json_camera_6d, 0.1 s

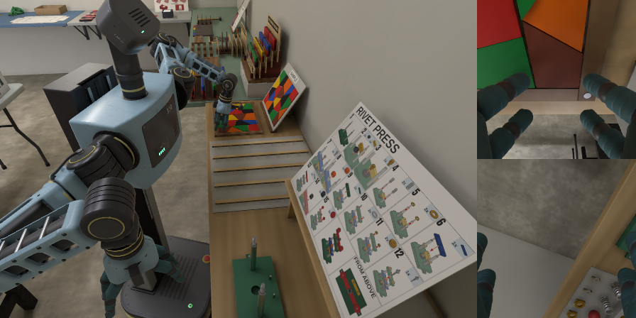R -181 241 524, 0 78 63, 87 -31 39, 112, tips 19 -66 131, 19 66 131, -19 66 131, -19 -66 131. L -92 -164 1326, -23 77 59, 9 63 -77, 43, tips 19 30 131, 19 -30 131, -19 -30 131, -19 30 131. Base. Camera 747, 0 -78 -63
{"right": {"position": [-0.181, 0.241, 0.524], "rotation": [-0.496, -0.549, 0.673, 0.868, -0.312, 0.386], "gripper": 0.112, "thumb": [0.019, -0.066, 0.131], "index": [0.019, 0.066, 0.131], "middle": [-0.019, 0.066, 0.131], "ring": [-0.019, -0.066, 0.131]}, "left": {"position": [-0.092, -0.164, 1.326], "rotation": [0.968, 0.124, 0.219, 0.095, 0.626, -0.774], "gripper": 0.043, "thumb": [0.019, 0.030, 0.131], "index": [0.019, -0.030, 0.131], "middle": [-0.019, -0.030, 0.131], "ring": [-0.019, 0.030, 0.131]}, "base": [0.000, 0.000, 0.000]}

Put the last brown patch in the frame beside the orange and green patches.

{"right": {"position": [-0.181, 0.241, 0.524], "rotation": [-0.496, -0.550, 0.672, 0.868, -0.312, 0.386], "gripper": 0.112, "thumb": [0.019, -0.066, 0.131], "index": [0.019, 0.066, 0.131], "middle": [-0.019, 0.066, 0.131], "ring": [-0.019, -0.066, 0.131]}, "left": {"position": [-0.062, -0.180, 1.329], "rotation": [0.968, 0.125, 0.218, 0.093, 0.626, -0.774], "gripper": 0.043, "thumb": [0.019, 0.030, 0.131], "index": [0.019, -0.030, 0.131], "middle": [-0.019, -0.030, 0.131], "ring": [-0.019, 0.030, 0.131]}, "base": [0.000, 0.000, 0.000]}
